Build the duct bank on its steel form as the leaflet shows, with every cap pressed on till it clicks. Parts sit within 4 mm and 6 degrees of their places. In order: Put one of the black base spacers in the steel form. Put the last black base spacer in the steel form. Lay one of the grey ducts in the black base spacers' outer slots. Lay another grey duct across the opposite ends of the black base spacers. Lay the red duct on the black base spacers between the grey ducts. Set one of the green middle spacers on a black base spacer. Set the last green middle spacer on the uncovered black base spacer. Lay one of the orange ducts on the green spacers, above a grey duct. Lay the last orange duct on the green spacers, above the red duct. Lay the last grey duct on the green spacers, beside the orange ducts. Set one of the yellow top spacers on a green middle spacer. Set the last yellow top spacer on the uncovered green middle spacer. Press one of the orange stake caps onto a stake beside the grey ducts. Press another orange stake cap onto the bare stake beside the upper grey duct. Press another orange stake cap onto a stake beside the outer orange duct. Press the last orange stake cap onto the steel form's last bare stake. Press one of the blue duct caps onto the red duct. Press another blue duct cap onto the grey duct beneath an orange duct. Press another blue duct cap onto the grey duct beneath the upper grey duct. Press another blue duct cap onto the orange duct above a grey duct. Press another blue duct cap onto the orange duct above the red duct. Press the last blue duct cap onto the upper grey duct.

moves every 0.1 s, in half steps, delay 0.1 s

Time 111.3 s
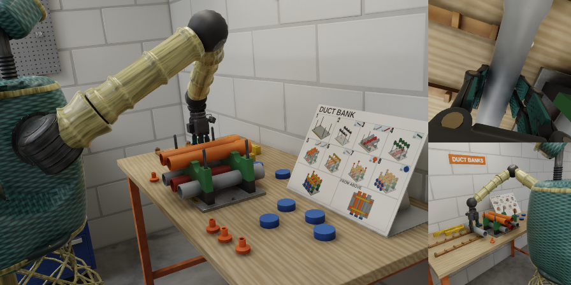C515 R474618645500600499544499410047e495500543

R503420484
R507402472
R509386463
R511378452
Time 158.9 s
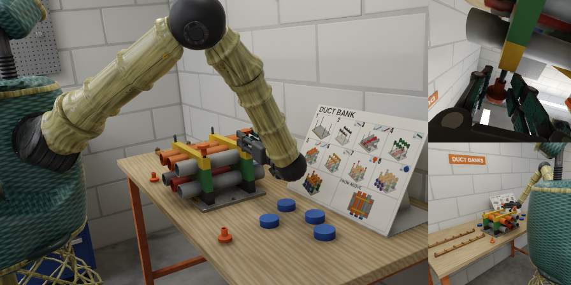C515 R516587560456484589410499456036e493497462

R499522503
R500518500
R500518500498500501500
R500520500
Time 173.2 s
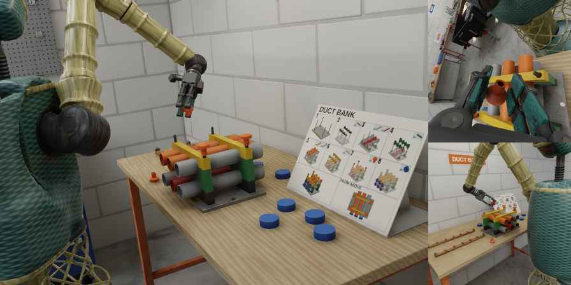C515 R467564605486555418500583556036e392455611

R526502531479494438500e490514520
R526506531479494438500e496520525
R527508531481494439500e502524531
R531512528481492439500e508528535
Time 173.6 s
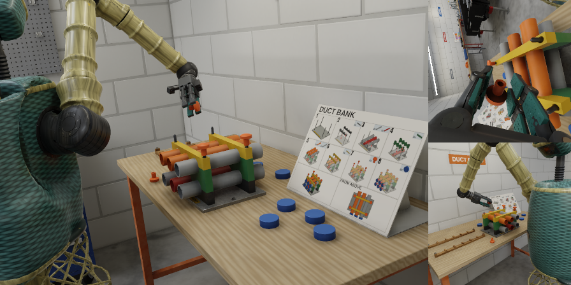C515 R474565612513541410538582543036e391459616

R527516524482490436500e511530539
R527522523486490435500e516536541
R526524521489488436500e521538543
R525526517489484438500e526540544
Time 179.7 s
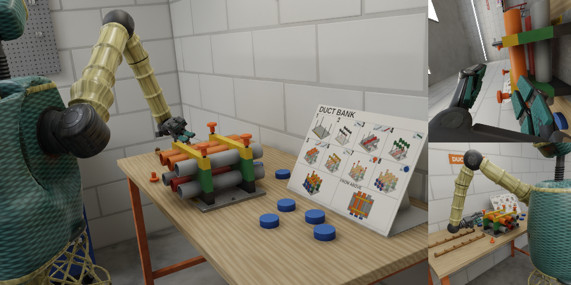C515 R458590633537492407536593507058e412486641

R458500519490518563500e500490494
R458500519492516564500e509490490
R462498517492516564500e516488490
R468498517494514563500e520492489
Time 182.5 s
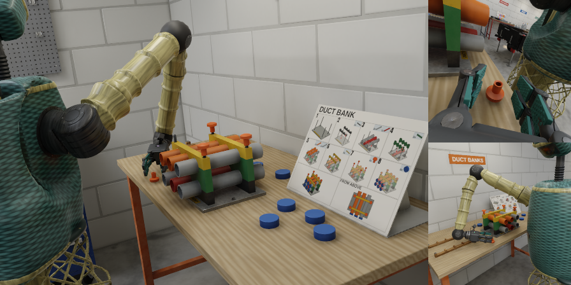C515 R428624622494526404400500506058e464503631

R500516481e510508499
R499510485e506504498
R497504492e502502499
Re502500499
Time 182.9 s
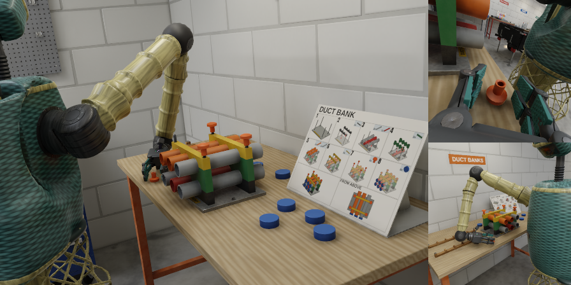C515 R428627618494526404400500506058e465504631

hold
R500500500502500499469
hold
hold
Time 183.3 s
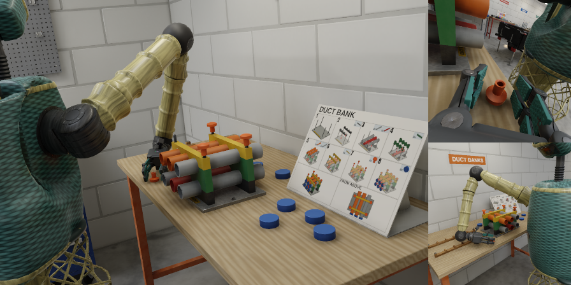C515 R428627618494527404400501506036e465504631

hold
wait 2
R500484500
R500464500
R498448501
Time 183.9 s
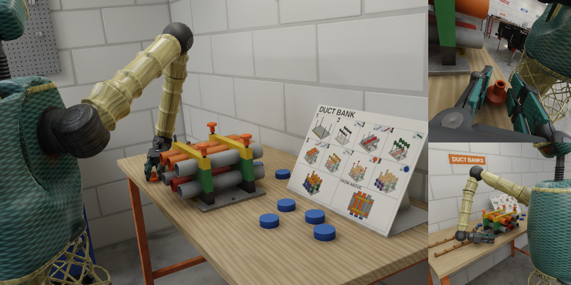C515 R428624618494527404400501506036e465501629

R497444499
R499456498e502472476
R500470500e505484484
hold
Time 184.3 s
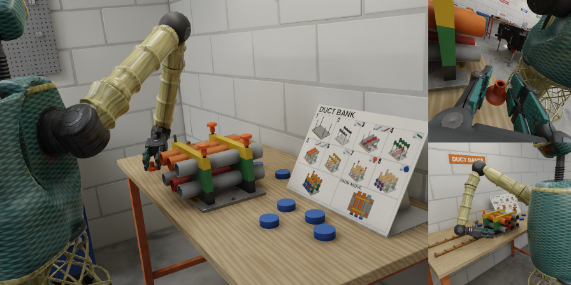C515 R428614618494527404400501506036e465493623

hold
R500500500
hold
hold
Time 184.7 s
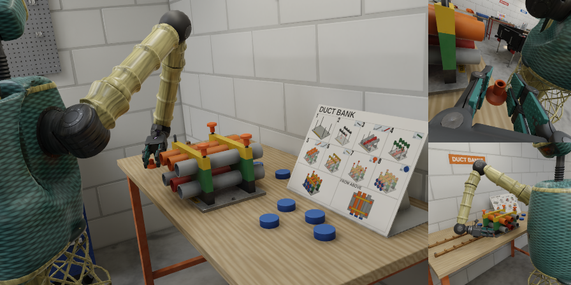C515 R428613618494527404400501506036e465493623

hold
B500500505
B499500519
R496500501 B498500538
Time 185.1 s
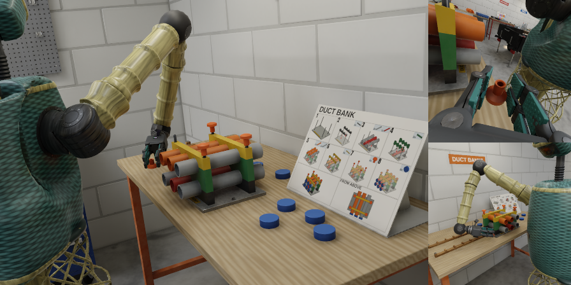C515 R427613619495527404400501505036e463493626

B497500551
B497500556
B498500553
B498500541
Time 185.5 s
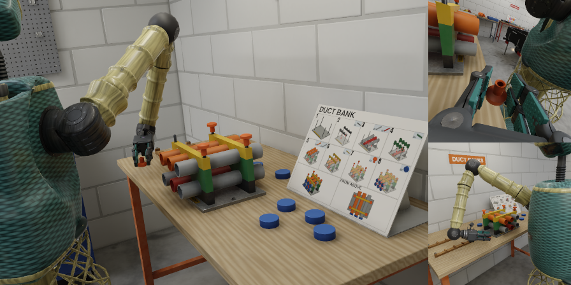C515 R412613631510527404401501490036e446493644

B499500522
hold
R504498499
hold
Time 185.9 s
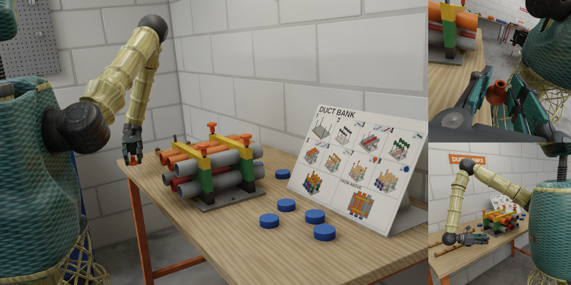C515 R406613635516527405401501484036e442493648

hold
R499498498499500498500
R505498496499502492500
R512496492500502481500
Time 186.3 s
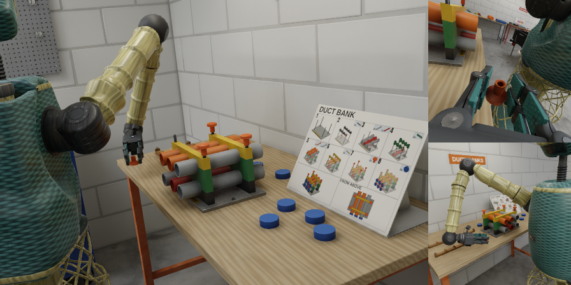C515 R407613634515527405401502485036e441493648

R523488486500504464500
R530480481501506447500
R531472479502506438500e422460499
R533466480501504436500e415460497
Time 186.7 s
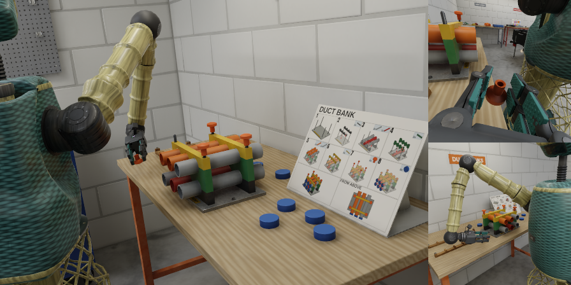C515 R413610631519522404406532489036e429486648

R534462482503502434500e406462496
R532460483505502433500
R528460484505500433500
R528460484505498435500e393480496
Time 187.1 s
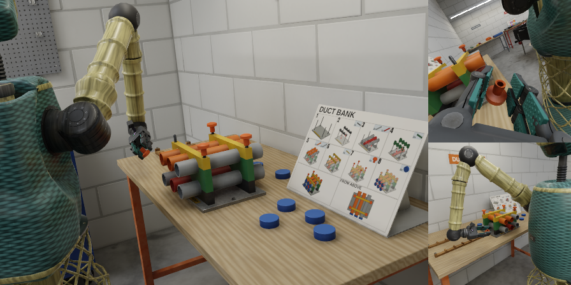C515 R420602627525513404433574493036e407478646

R530458483507498434500e394486494
R531458485507496434500e394492494
R529458486509494434500e390500493
R526458485509492434500e400504492
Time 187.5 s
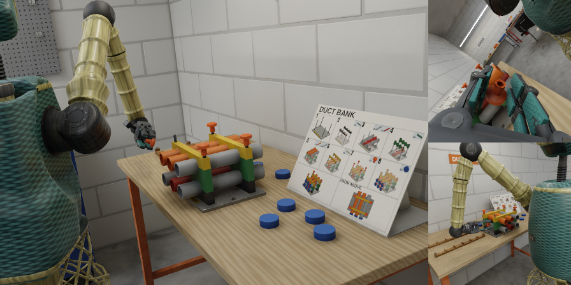C515 R427593624531504405476597497036e385476645

R526458485510492435500e440498491
R528460484512490437500e475492489
R532462483512488437500e484492491
R533466480512488437500e491496492
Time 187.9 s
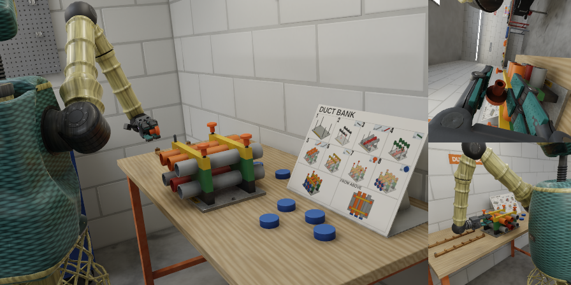C515 R433584620537495407525597506036e376475643

R533468478514486436500e498496494
R537472477515484438500e495500498
R540480474515484440500e501504504
R539486472517482439500e510508509
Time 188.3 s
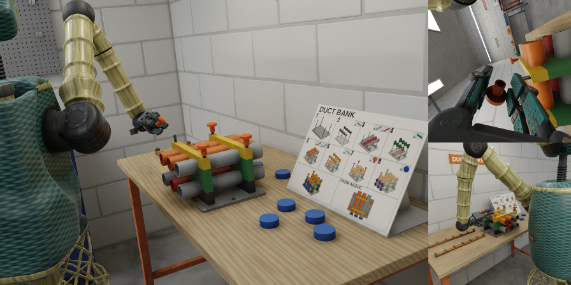C515 R441577615543486411566573520036e376474642

R538496470517480439500e508516516
R536506469518480441500e514524523
R532516470519480445500e494540532
R529520473517480450500e465558539
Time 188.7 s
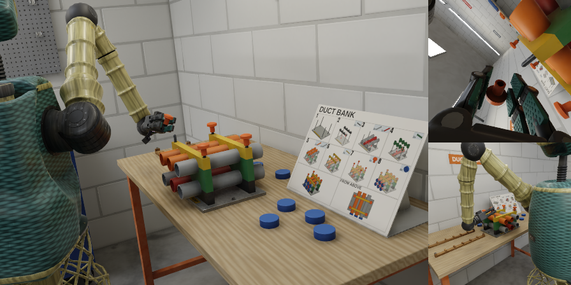C515 R449577608547477415586533538036e377480647

R520520478515482457500e455560536
R514518485512484468500e460550526
R509512490510488480500e472534516
R506508494506494487500e485522511
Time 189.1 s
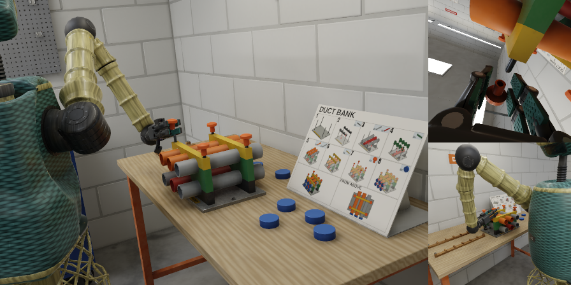C515 R453581604550471419586504552036e369491654

R501504497502496495500e493510504
hold
R499500498500500500500
R499500498
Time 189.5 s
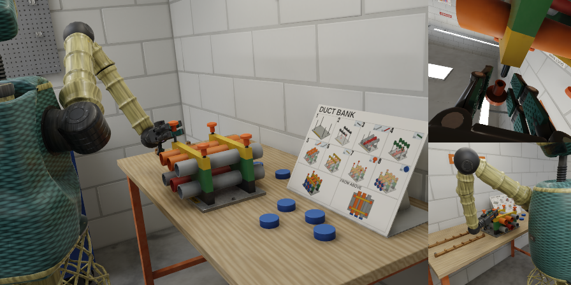C515 R454581604551470419584499554036e368492654

hold
hold
R500508500
R500518500500502500500
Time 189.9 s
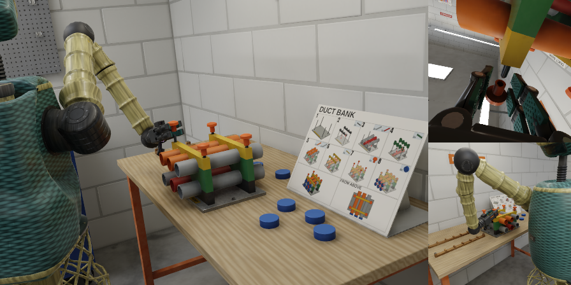C515 R454582603551470419584499554036e368493655

R500520500
R500520500
R499522498e511518513
R500524500e513516513
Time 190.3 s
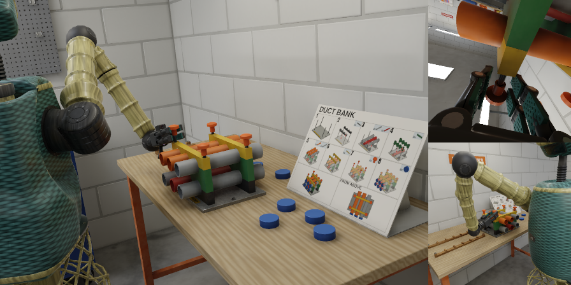C515 R454586604550470419585499553036e370497658

R500522500
R500518500
R498516501
R500518500503500501500
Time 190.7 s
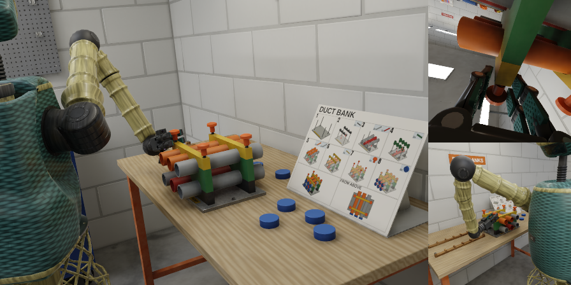C515 R454590603550469419585499553036e371501660

R498520501
hold
hold
R499514503
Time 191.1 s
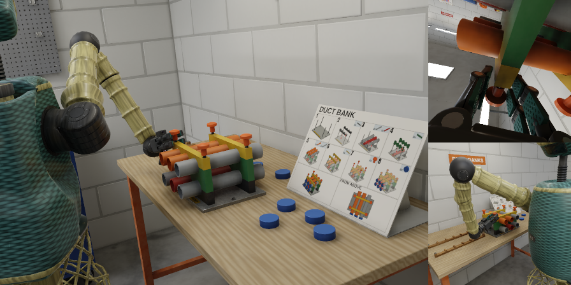C515 R454590603550469419585499553036e371502660

R499512503
R499506503
R498500501
R498496501e504486494
R498494501
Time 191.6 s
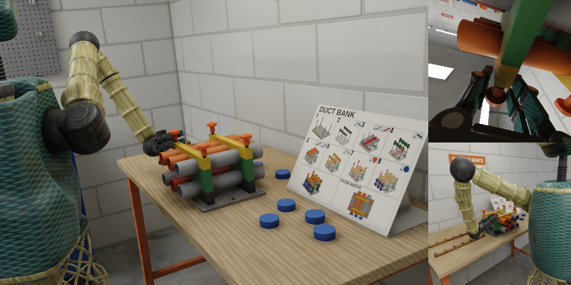C515 R454590603550470419585499553036e371500659

hold
R500494500
hold
hold
R500496500497500499500
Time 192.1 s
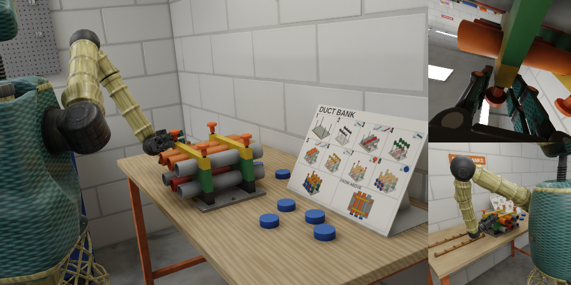C515 R454590603550471419585499553036e371499659

R500498500495500498519
hold
hold
hold
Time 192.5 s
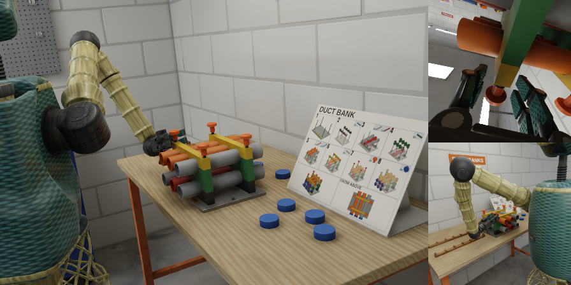C515 R454590604550469419585499553055e371501660

R498500501
R490498514
R480496528
R474496536e482492491
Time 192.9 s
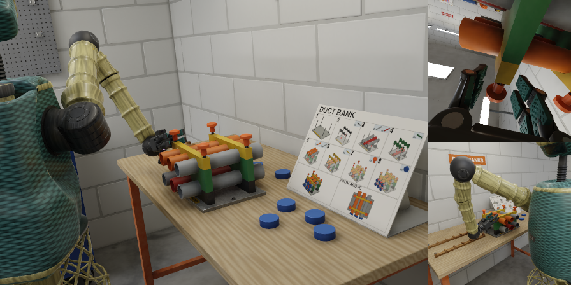C515 R452590607550469419585500553055e369500659

R475496538502500499500e484488491
R484488539511500502500e488466477
R492478539522500507500e497436459
R497468554537502515500e510400435
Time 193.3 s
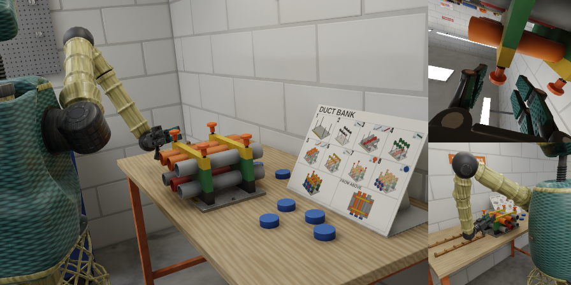C515 R448587615551477417585497553055e366492654

R506460572551504521500e526378415
R526462578556506523500e551382413
R551468576561506524519e577394415
R576482563563508523500e604406420
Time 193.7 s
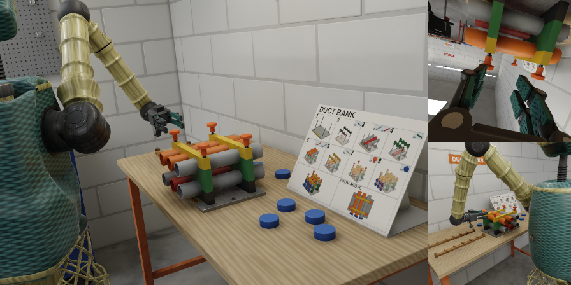C515 R454580632548521415588490547055e377468636

R593494549562510525500
R600506533562510525500e602442434
R602516520560512526500e586460441
R604520513558516527500e583476457
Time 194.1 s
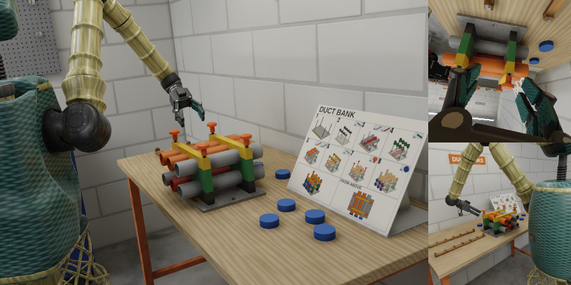C515 R475581640532565431594490534074e399454621

R610528507554518528500e586490473
R621538501540516524500e615504484
R623550496523512518500e640522488
R618564485512508511500e630538504
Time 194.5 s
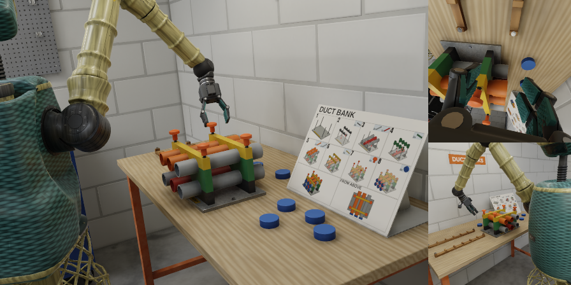C515 R499588641510587451598499520074e424455616

R608576476e606550519
R591584469e589556527
R574588464e577556527
R556578466e560548522
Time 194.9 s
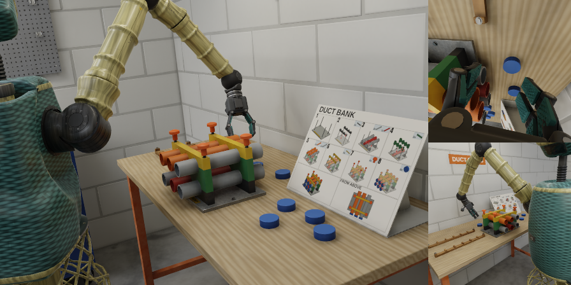C515 R520606635508588453598501518074e445466621

R540566469e544540519
R521546476e528528514
R509526484e515516507
R504512492e508508504
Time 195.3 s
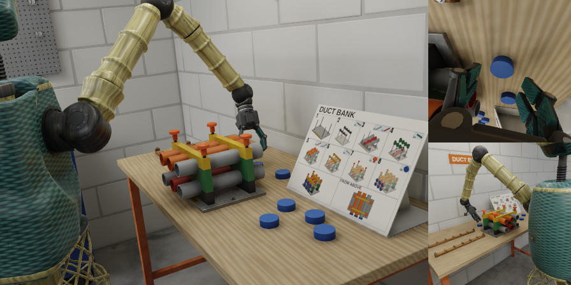C515 R526616630508588453598501518074e452473623

Re503502501
hold
hold
R501514489
R504532480
